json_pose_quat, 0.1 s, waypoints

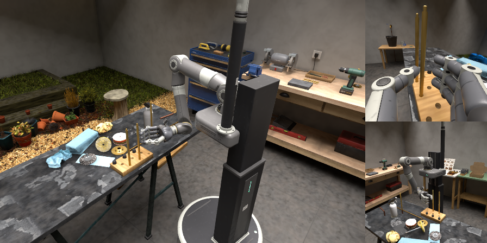R 372 349 157, 15 99 -3, 99 -15 1, 28, tips 0 -27 176, 30 25 179, 0 24 178, -30 25 179. Base. Camera -718 991 1024, 66 -56 -51, -64 -77 3
{"arm": {"position": [0.372, 0.349, 0.157], "rotation": [0.450, -0.544, -0.470, -0.530], "gripper": 0.028, "thumb": [0.000, -0.027, 0.176], "index": [0.030, 0.025, 0.179], "middle": [0.000, 0.024, 0.178], "ring": [-0.030, 0.025, 0.179]}, "base": [0.000, 0.000, 0.000]}

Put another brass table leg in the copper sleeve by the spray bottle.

{"arm": {"position": [0.365, 0.349, 0.157], "rotation": [0.464, -0.533, -0.466, -0.533], "gripper": 0.027, "thumb": [0.000, -0.026, 0.176]}}
